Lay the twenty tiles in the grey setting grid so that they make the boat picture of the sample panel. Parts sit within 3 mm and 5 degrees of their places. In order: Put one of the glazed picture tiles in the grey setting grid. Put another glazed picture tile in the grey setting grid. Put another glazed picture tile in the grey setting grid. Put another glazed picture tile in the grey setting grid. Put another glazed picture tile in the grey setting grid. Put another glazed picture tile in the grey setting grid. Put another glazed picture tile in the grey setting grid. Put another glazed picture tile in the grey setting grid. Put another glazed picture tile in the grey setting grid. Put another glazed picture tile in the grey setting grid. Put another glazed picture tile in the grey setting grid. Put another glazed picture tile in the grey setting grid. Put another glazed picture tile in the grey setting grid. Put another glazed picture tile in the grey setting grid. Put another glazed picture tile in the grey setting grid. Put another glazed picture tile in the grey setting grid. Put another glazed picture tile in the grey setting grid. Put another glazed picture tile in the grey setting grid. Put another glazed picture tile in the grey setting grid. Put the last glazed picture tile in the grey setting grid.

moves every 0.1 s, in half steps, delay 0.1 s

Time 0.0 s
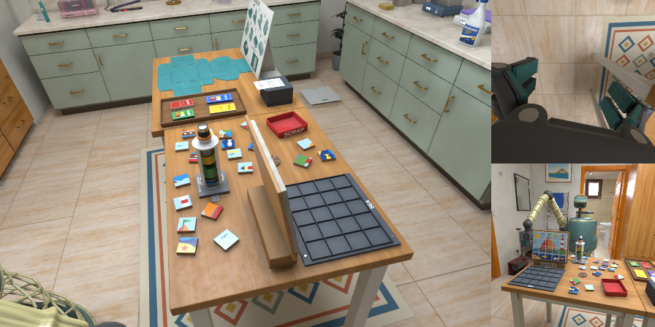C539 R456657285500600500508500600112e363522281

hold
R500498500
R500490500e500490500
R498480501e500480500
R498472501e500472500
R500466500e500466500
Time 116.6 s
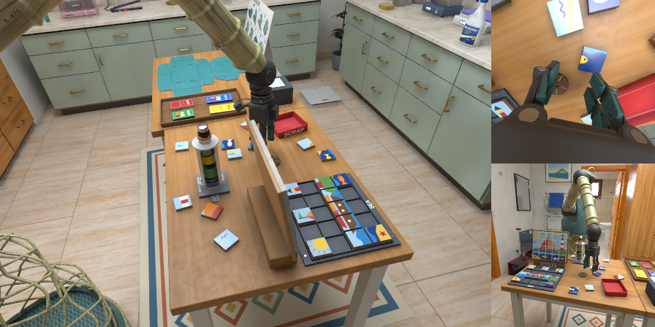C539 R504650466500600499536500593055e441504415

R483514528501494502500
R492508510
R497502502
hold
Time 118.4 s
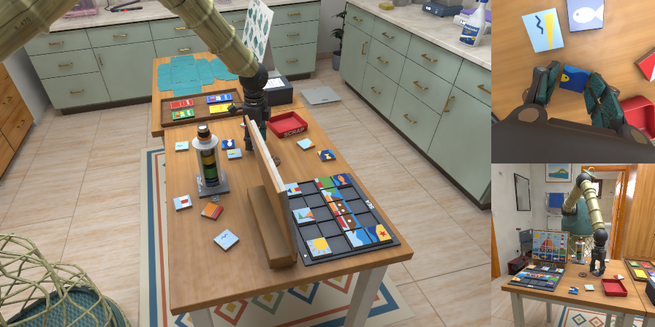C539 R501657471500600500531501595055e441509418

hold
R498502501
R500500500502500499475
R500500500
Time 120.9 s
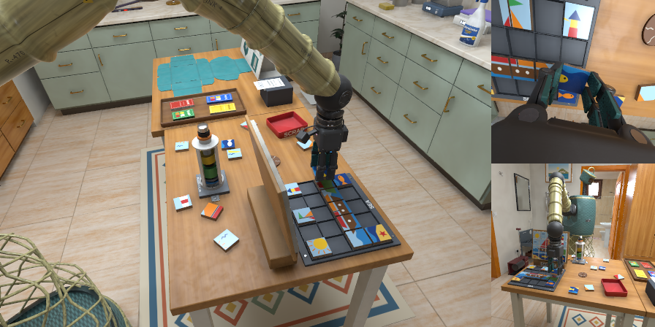C539 R551646416500600500489500599045e469513369

R570500421500486500500e530542440
R557510437499490498500
R542518454499494498500
R521520477
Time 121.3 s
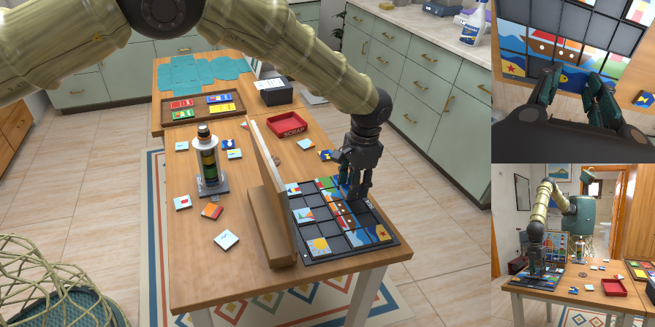C539 R565647400499600500479500598045e475522359

R507516493
R500510500
R498504501
R498500501
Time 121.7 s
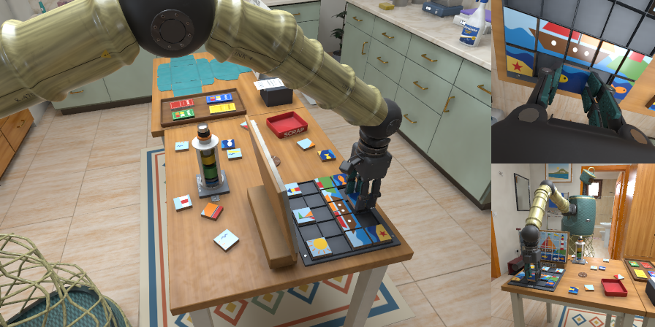C539 R567651397500600500479500598045e476524359

hold
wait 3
R498498501502498499500
hold
R498498501500500500500
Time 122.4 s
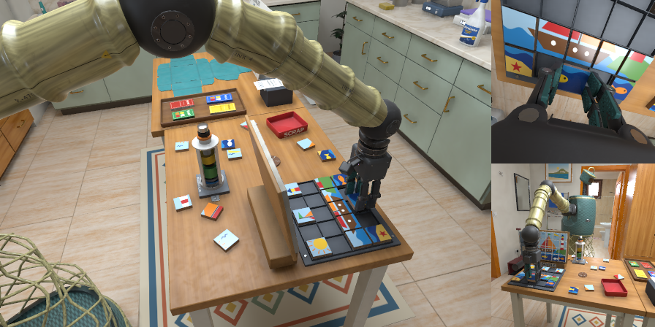C539 R567651398500600500478500598045e476524359

hold
hold
R500502500
R500508500
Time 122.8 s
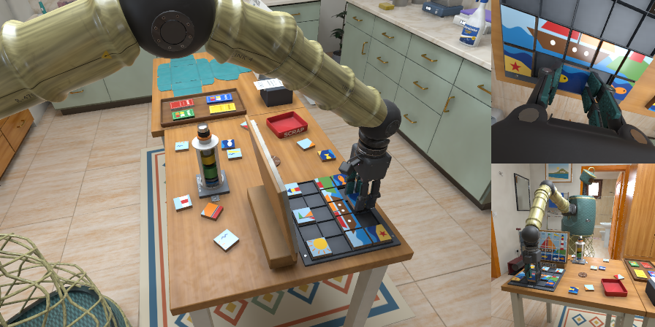C539 R567651398500600500478500598045e476525359

R500514500
R498516501
R498514501
R498510501
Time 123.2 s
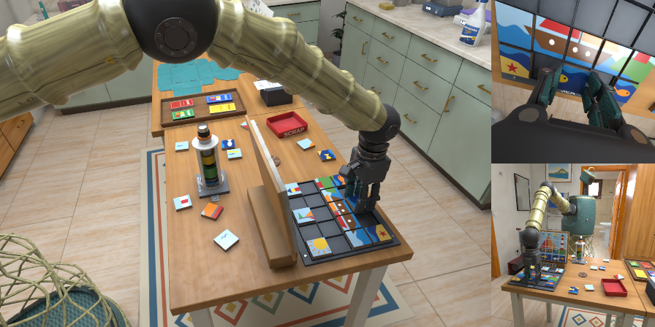C539 R567654398500600500478500598045e476527360

hold
R497500499
hold
hold
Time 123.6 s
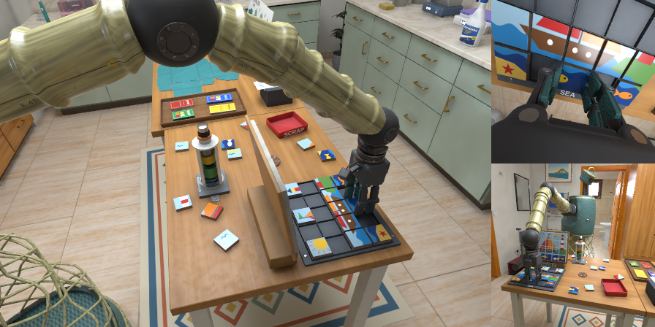C539 R567656398500600500478500598045e476528360

hold
R500500500500500500510
hold
R498498501
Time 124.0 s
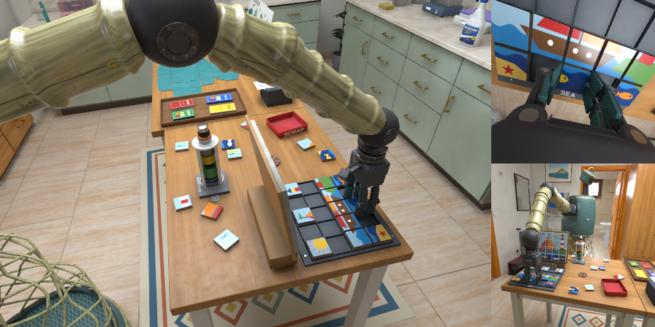C539 R567656398500600500478500598055e477528360

hold
hold
hold
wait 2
R499486503
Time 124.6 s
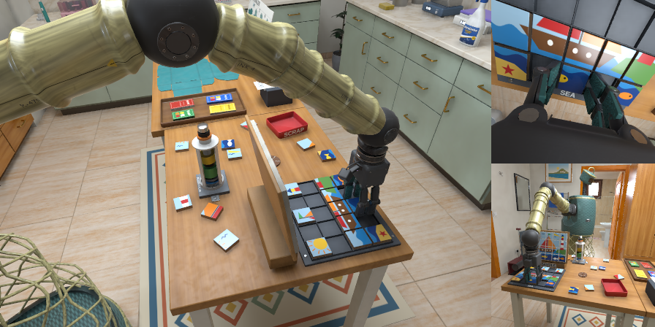C539 R567656398500600500478500598055e476528360

R498474508500496500500
R495466522500488500500
R490466540500478500500
R488476565499458498500
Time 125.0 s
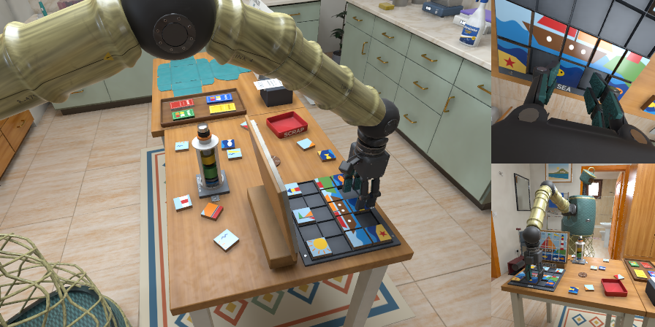C539 R567650402500600500470500595055e475524361

R485490586499438498500
R483500599500422500500
R483502602500412500500
R483502599500408500500
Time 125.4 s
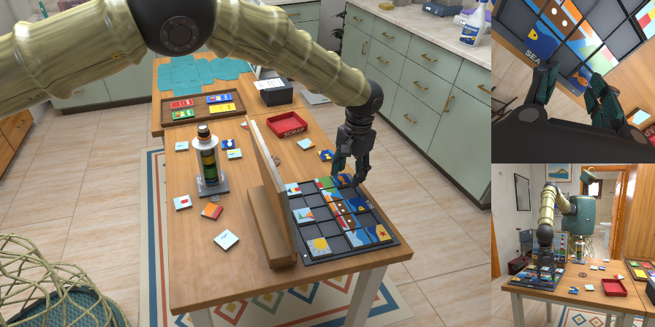C539 R563649425500600500418500558055e475529369

R483500599500408500500
R483500599500412500500
R483502595502422499500
R484508582502438499500
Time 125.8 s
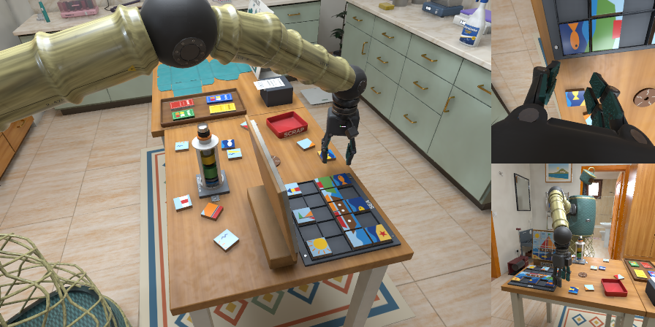C539 R560649444500600500400500505055e474537380

R489512564502458499500
R492514543500476500500
R495514525500486500500
hold
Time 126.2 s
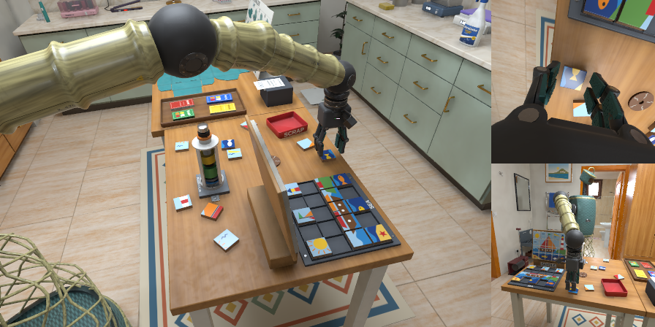C539 R558652454500600499402500482055e472544386

hold
hold
R498498501
hold
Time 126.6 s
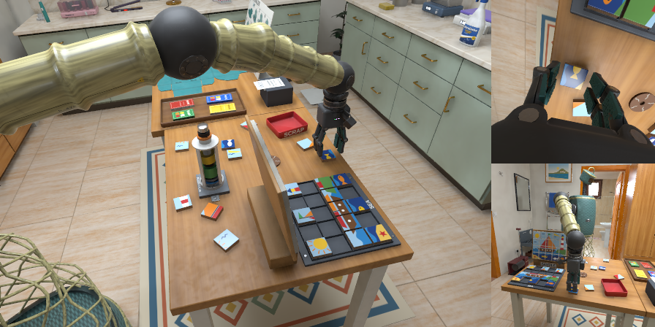C539 R558653454500600500402500482055e472544387

hold
hold
R498506501
R497514502500498500500
R497520502
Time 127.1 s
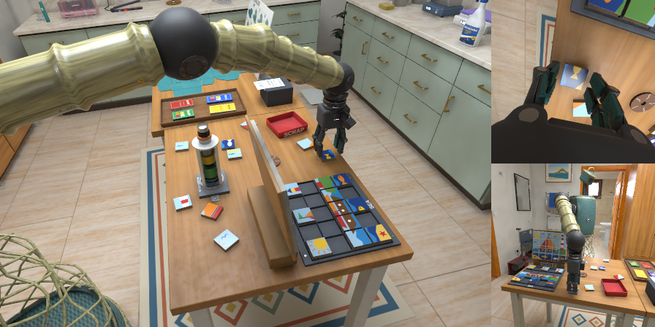C539 R558654455500600500402500481055e472545387

R498518501
R498514501
R498508501
hold
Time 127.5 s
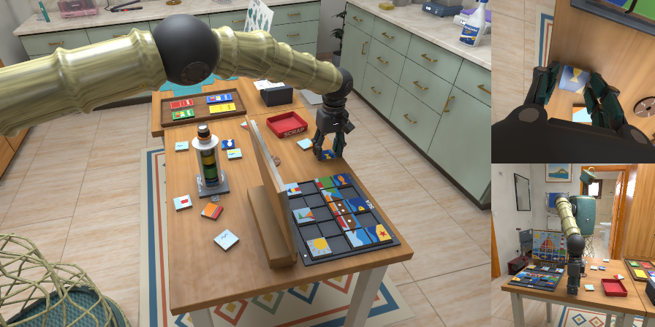C539 R558658455500600500402500481055e472548388

hold
R499498498500500500475
hold
hold
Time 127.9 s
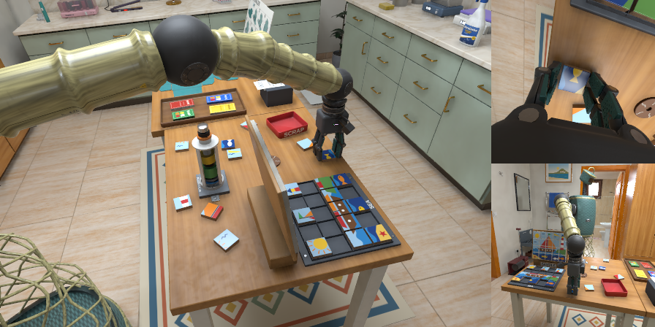C539 R558658455500600500402500481045e472548388

hold
hold
hold
R498486501e502494489
R499470498500502500500e502480484
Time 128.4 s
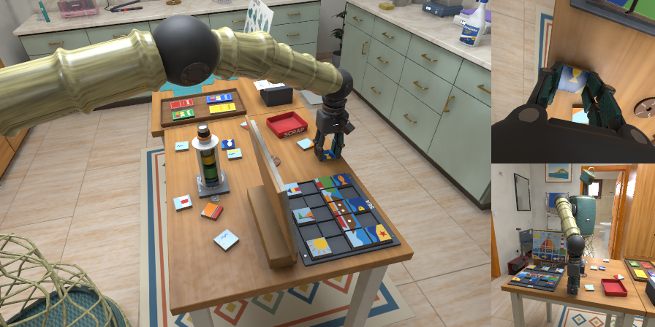C539 R558657455500600500402500481045e472547387

R501454490500508500500
R502446477500520500500
R507454455500544500500
R511470433500566500500
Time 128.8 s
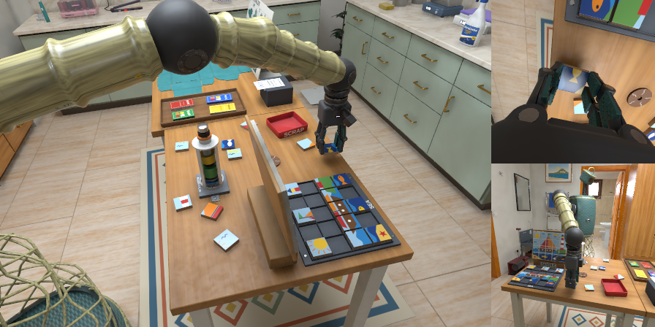C539 R559647449500600500400500499045e473538382

R513486425500582500500
R513494425500594500500
R511498429498598501500
R510498434498598501500
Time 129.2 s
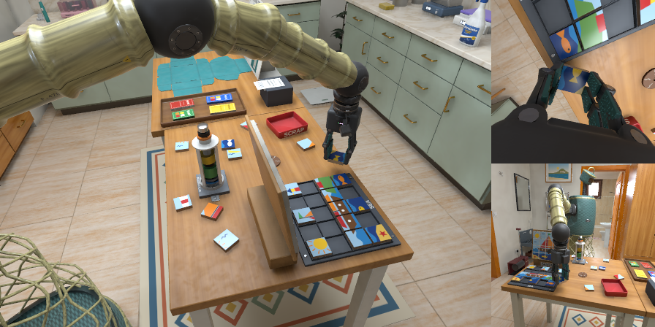C539 R562645433500600500421500562045e473529375

R507498438500598500500
R508496440500598500500
R508498440498598501500e496482491
R511498440498600501500e497486492
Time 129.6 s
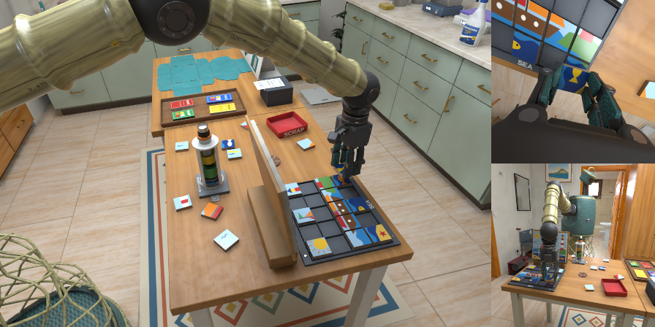C539 R564645419500600500484500599045e473524372

R510500439500600500500e497484495
R509498437500598500500e494482499
R510496434498598501500e494486499
R510496431497598499500e496488498
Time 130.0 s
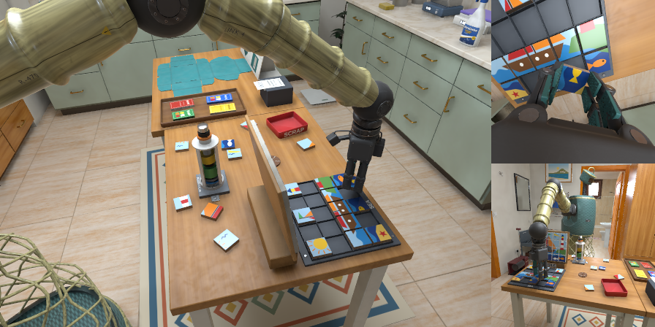C539 R567645404500600500563500578045e472521371

R511500426497596499500e496490498
R512502427500586500500
R509510437500566500500
R508518450500548500500
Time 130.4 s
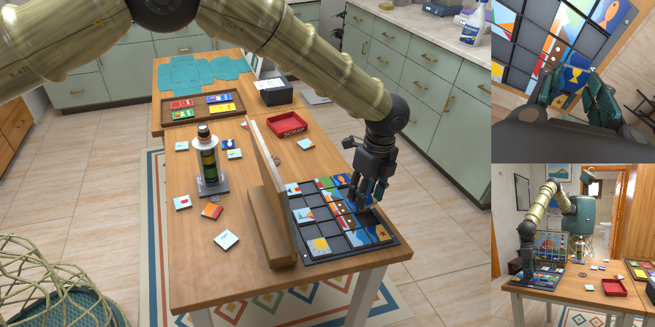C539 R569646390500600500594500534045e472520370

R505520471499528498500
R501518487499512498500
R499510498
R498504501
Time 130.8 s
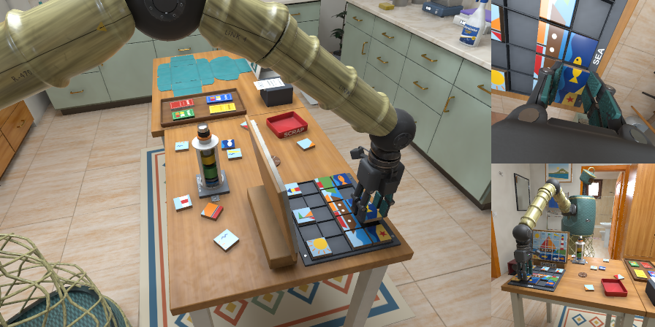C539 R570651386500600500598500521045e473522369

hold
hold
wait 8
R498496501
hold
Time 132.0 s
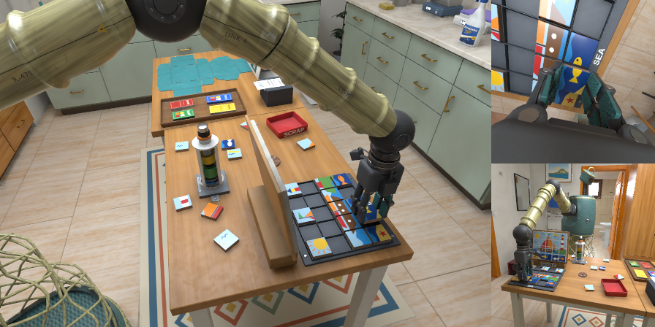C539 R570651386500600500598500522045e473522369

hold
hold
R497502499
R497506499
R499510498
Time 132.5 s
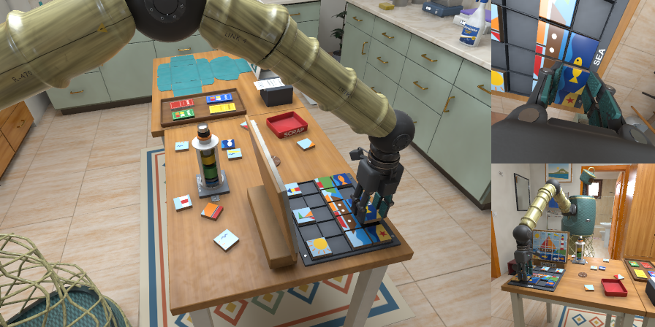C539 R570651386500600500598500522045e473523370

R500510500
R498508501
R498506501
R498504501
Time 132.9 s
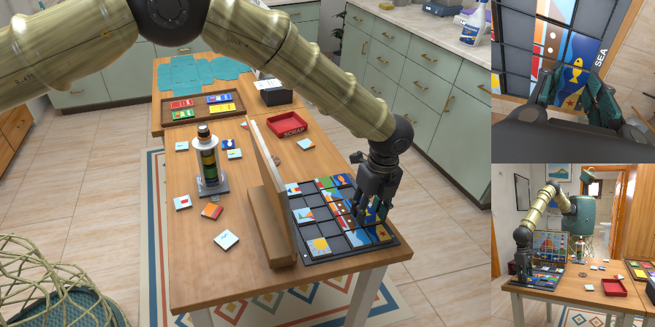C539 R570654386500600500598500522045e473524370

hold
hold
hold
R498498501500500500510
hold
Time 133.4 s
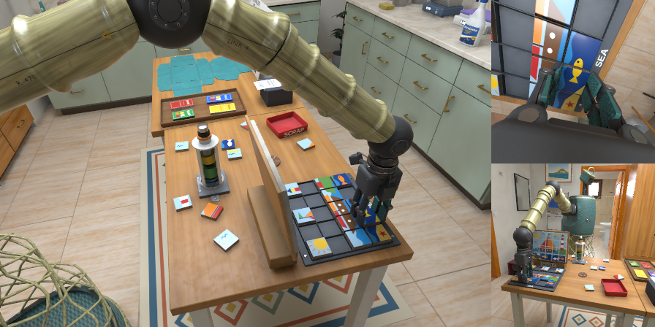C539 R570654386500600500598500522045e473525370

hold
hold
hold
hold
R497484502
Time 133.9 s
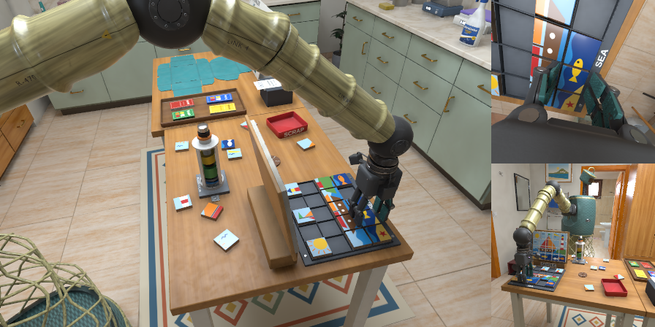C539 R570654386500600500598500522055e473525370

R494472506
R484464523
R472466542
R456476567500502500500
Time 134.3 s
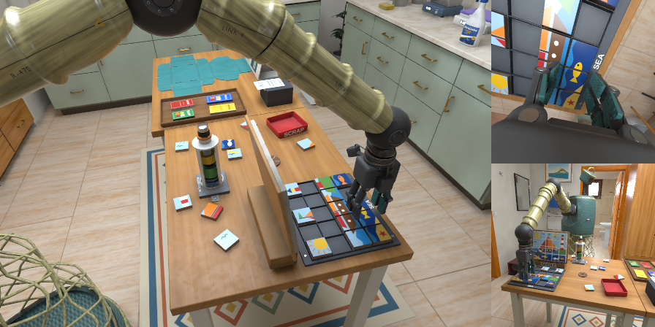C539 R567648391501600500598499522055e471519372

R438492584
R426498591
R416500591
R409500588e458462556
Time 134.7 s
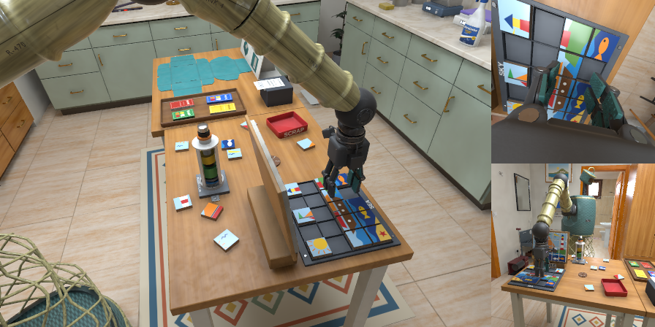C539 R549647412501600500598499521055e463510385

R406500583500502500500e457462552
R402500576
R399498573499502503500
R396500568499502503500
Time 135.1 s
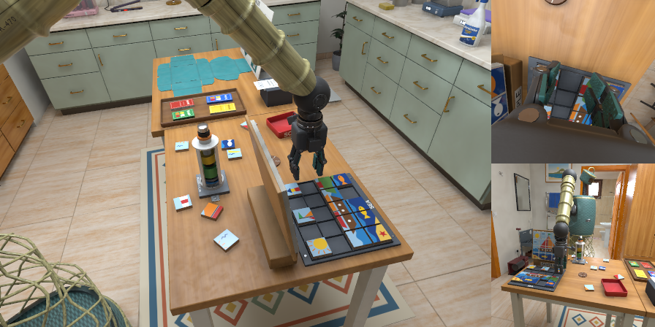C539 R530647427500600500598500520055e452502397

R394502564
R392502558500502500500
R388500556
R388500556e444470539
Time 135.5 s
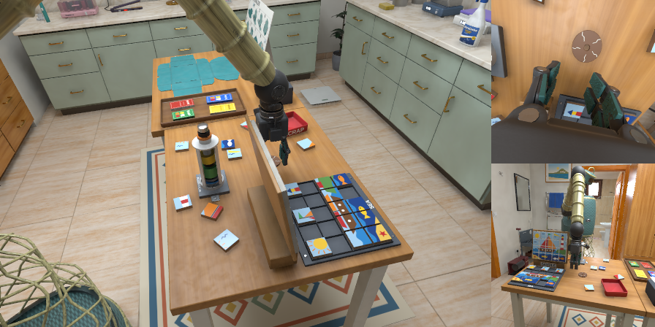C539 R504648442501600500598499518055e439495409

R387502554501502502500
R386502553
R389500549
R387500550
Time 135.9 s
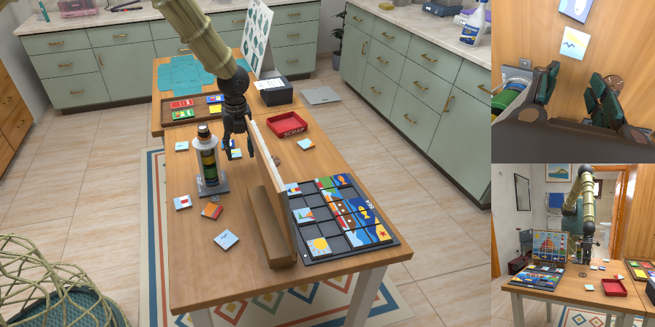C539 R479648453501600500598499517055e426489418

R386502553498502501500
R387504554
R388502556
R393500556e434490534
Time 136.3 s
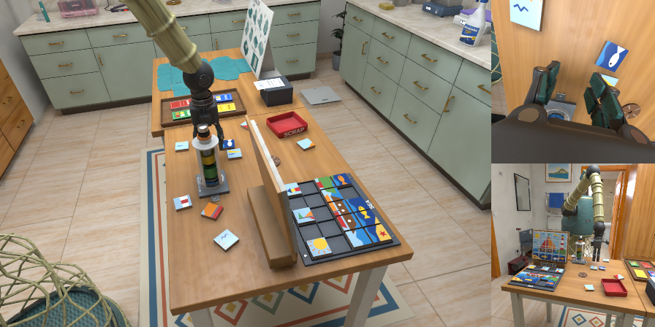C539 R457649464501600500599500516055e408486429

R399502554501502502500
R416508547
R432512539
R457514526
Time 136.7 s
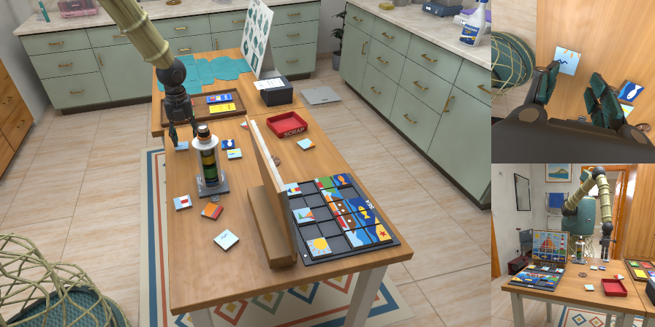C539 R438651474500600500599500515055e396487436

R477514515e497508507
R490508507e509504499
Re508500497
hold
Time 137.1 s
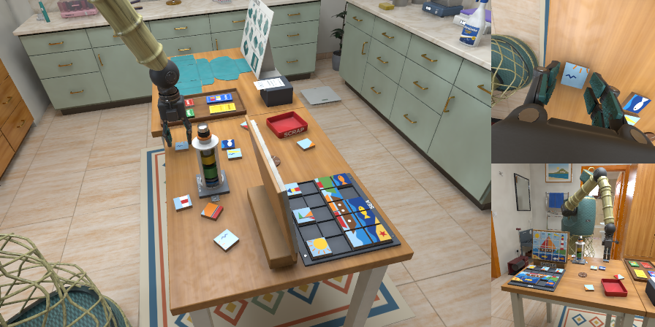C539 R435652476500600500599500515055e395488437

hold
hold
hold
hold
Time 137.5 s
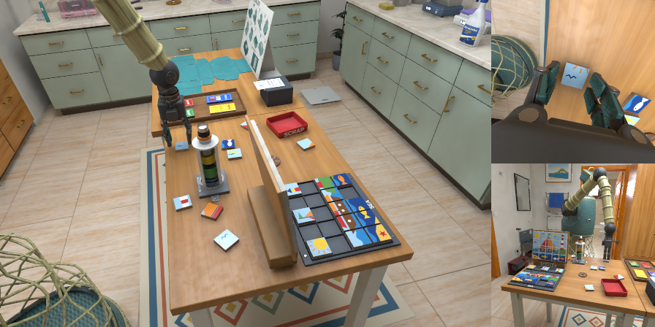C539 R435652476500600500599500515055e395488437

R502500499
hold
hold
hold
R501508502
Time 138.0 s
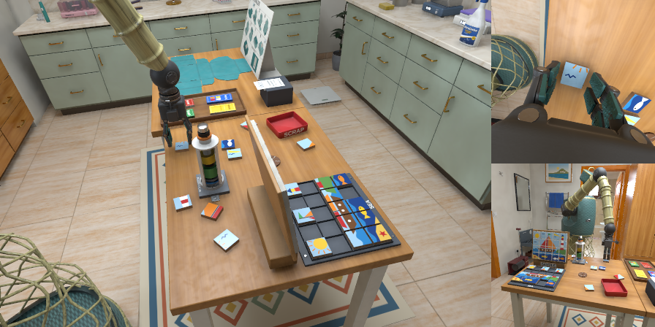C539 R435653476500600500599500515055e396488437

R503516505
R503520505
R501520502
R500514500
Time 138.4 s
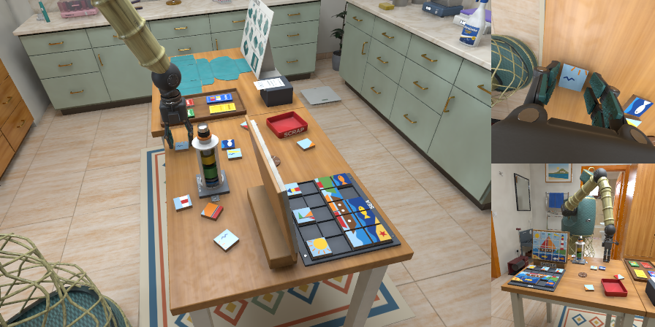C539 R436657477500600500599500515055e397491438

R500508500
hold
hold
R497500499500500500475
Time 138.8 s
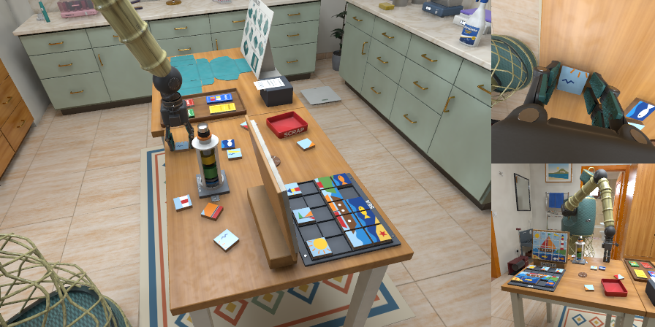C539 R436658477500600500599500515055e398492439

hold
R500500500
hold
hold
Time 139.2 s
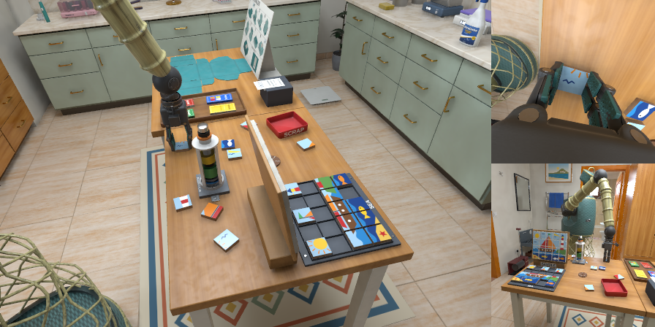C539 R436658477500600500599500515045e398492439

hold
R500486500
R502470499
R509454496
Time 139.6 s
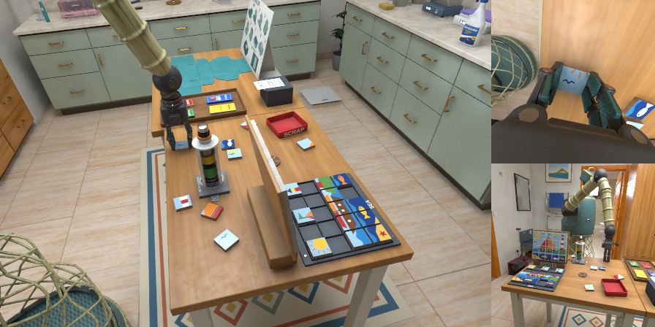C539 R436655476500600500599500515045e396490438

R523448492
R554456484
R583472474
R607488466e569504467
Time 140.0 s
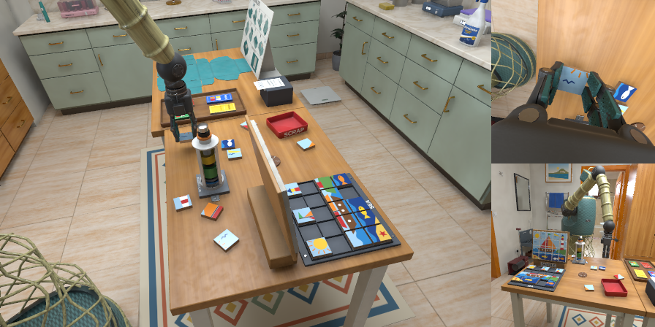C539 R447646473500600500599500515045e400485432

R618498461e580512465
R619500458e579516463
R616498455e572518465
R615498453e569518462
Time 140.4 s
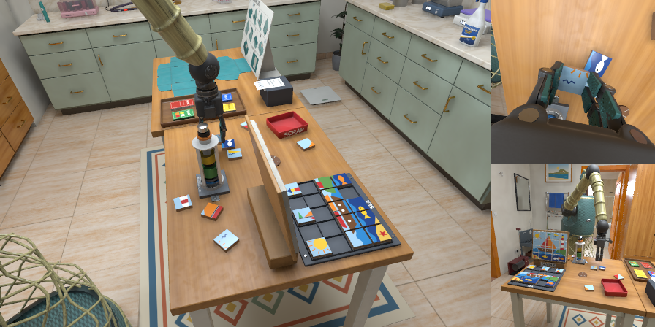C539 R473645464499600500599501516045e418488424

R614500452e569520460
R611500447
R610498442501494497500
R606500436501480497500
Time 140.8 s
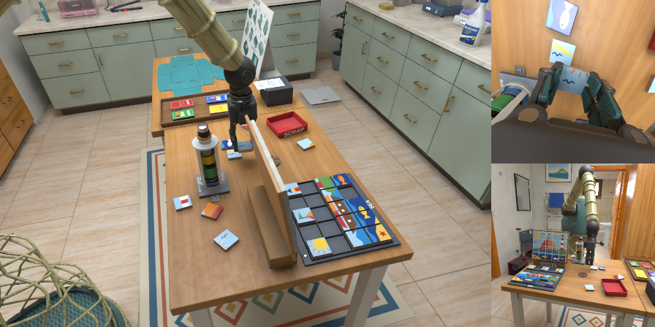C539 R500646451500600500598500519045e433493414

R603498431499468498500
R600498423500454500500
R593500420500446500500e577518406
R588500412502438499500
